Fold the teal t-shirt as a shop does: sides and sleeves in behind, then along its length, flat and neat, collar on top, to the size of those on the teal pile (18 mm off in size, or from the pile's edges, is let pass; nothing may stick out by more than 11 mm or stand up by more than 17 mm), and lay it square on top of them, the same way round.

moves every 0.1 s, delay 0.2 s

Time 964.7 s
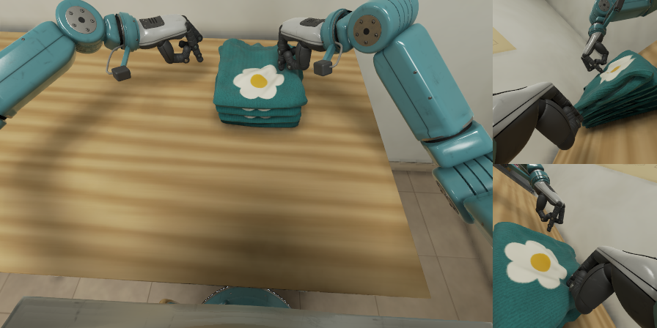C559 R520584364481596523443470577000t521544580i517547624m506543574e585577286 L470585372544585528425552459000t521456581i518452625m506456574e395562290

hold
Ri499502501
hold
R500503500
R500505500
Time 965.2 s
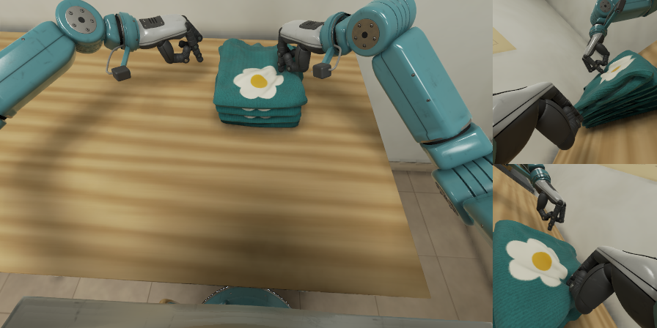C559 R520585364481596523443470577000t521544580i517547624m506543574e585577286 L470585372544585528425552459000t521456581i518452625m506456574e395562290

hold
hold
R500501500
hold
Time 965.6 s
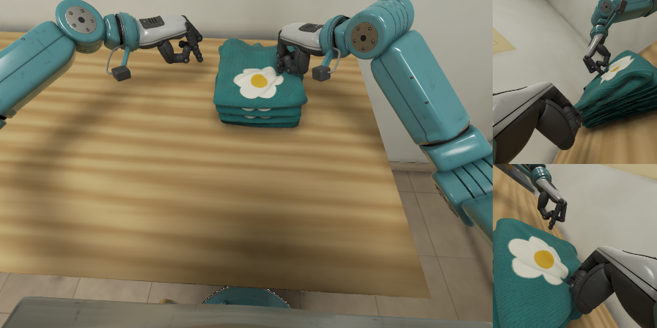C559 R520586364481596523443470577000t521544580i517549625m506543574e585578285 L470585372544585528425552459000t521456581i518452625m506456574e395562290

R500502501
hold
R500502500i500499500
hold
R500502500
hold
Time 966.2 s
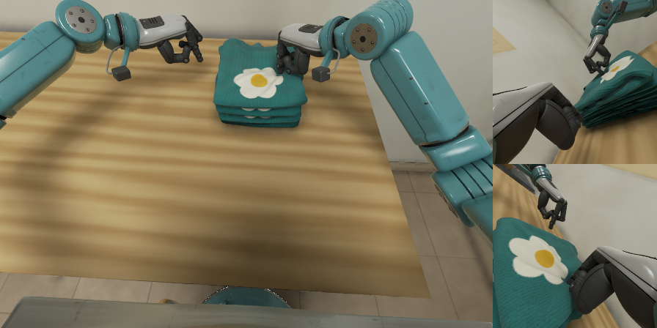C559 R520587364481595523443470576000t521544580i517548625m506543574e585578285 L470585372544585528425552459000t521456581i518452625m506456574e395562290

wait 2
R500498500
R500495500
R500491500
R500488500
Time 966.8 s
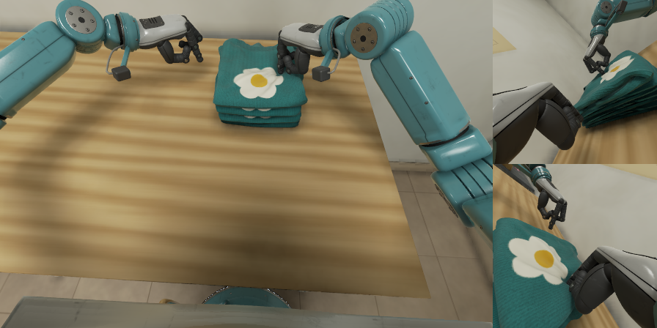C559 R520586364481596523443470577000t521544580i517548624m506543574e585578285 L470585372544585528425552459000t521456581i518452625m506456574e395562290

R500486499
R500485497
R502485492
R503486488
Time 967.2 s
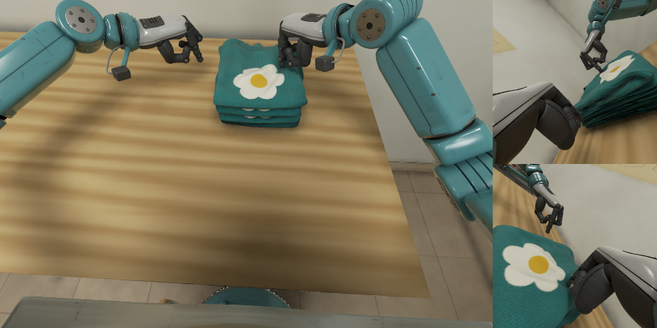C559 R520581364481596523443470576000t521544580i517547624m506543574e585576287 L470585372544585528425552459000t521456581i518452625m506456574e395562290

R503489485
R503493483
R503497484
R503499485499500501500
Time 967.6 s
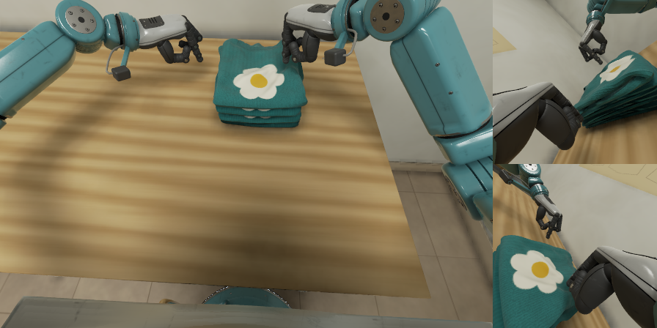C559 R521576358481595523443470577000t521544580i517547624m506543574e587575286 L470585372544585528425552459000t521456581i518452625m506456574e395562290

R503501486
R502501487500500500500
R502502489
R502502492
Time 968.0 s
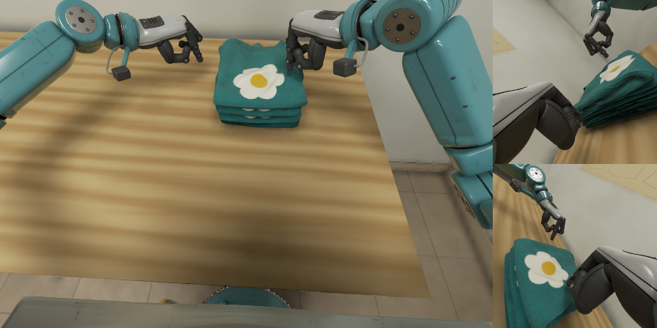C559 R522575352480595523443470577000t521544580i517547624m506543574e590576284 L470585372544585528425552459000t521456581i518452625m506456574e395562290

R501501496
hold
hold
R500502502
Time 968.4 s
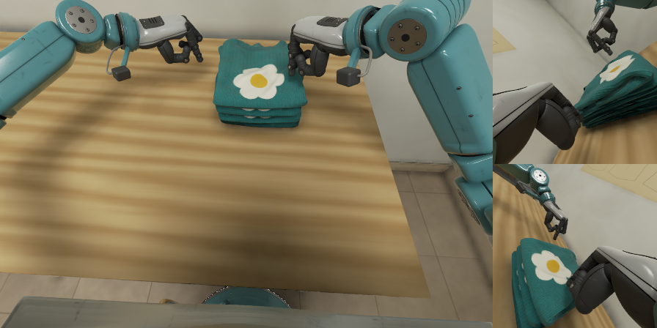C559 R523576349481595523443470577000t521544580i517547624m506543574e592578282 L470585372544585528425552459000t521456581i518452625m506456574e395562290

R500503504
R500505506
R500506507
R500506508
R500506508
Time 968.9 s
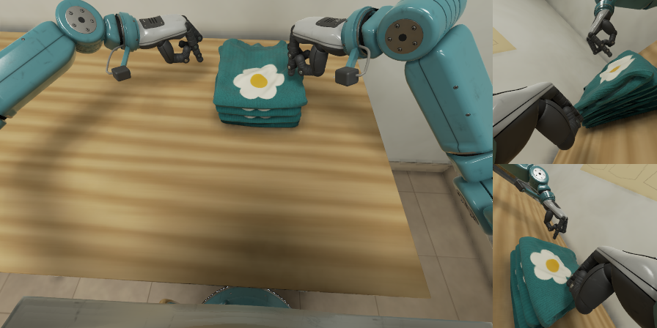C559 R523577351481595523443470577000t521544580i517547624m506543574e592578282 L470585372544585528425552459000t521456581i518452625m506456574e395562290

R500505506
R500504505
R500504503
R500505501
